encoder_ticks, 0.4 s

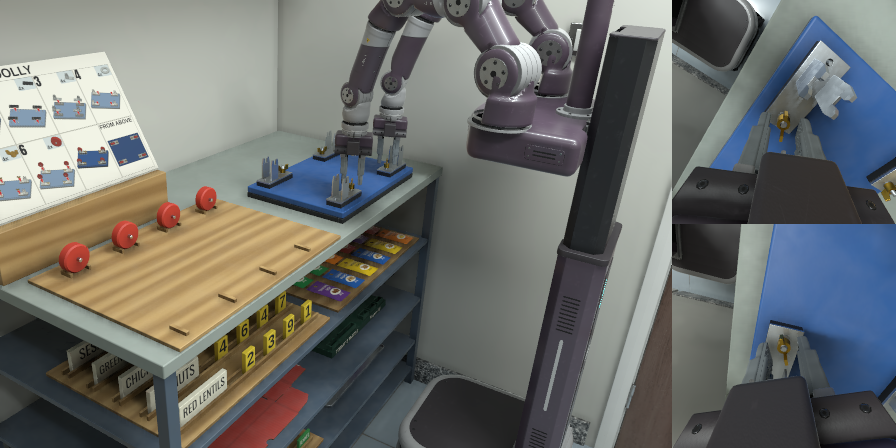R joints -11 39 38 83 0 20 -104, 442 -114 79, 0 0 -100, 91 42 0, 32. L joints -13 40 37 82 0 21 129, 443 97 80, -1 0 -100, 90 43 0, 32. Torso joints 860. Base. Camera -250 1433 634, 44 -80 -42, -86 -50 5
1921,2495,2483,2990,2051,2270,866,32,1894,2504,2474,2978,2048,2287,3513,32,860,0,0,2048

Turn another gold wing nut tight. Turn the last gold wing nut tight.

1915,2508,2490,2983,2043,2252,880,32,1895,2522,2478,2968,2047,2274,3512,32,860,0,0,2048
